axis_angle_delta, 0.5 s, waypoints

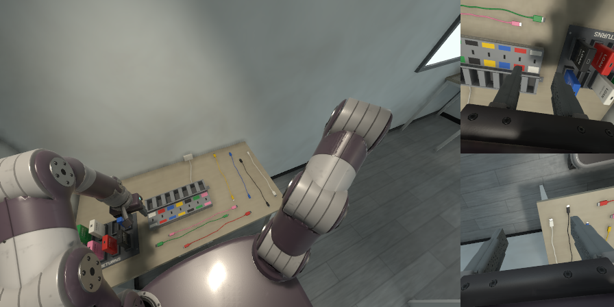R 239 -500 266, 0 0 -100, 0 100 0, 94. L 410 208 225, 2 0 -100, 2 100 0, 45. Base. Camera 14 -34 913, 61 -26 -75, -39 -92 0

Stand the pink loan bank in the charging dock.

right position: 0.0 0.1 0.1; rotation: -0.94 -0.33 -0.05 0.1
left position: 0.3 17.9 -6.7; rotation: -0.04 -0.87 -0.49 10.0; gripper: 4.4
base: 0.0 0.0 0.0
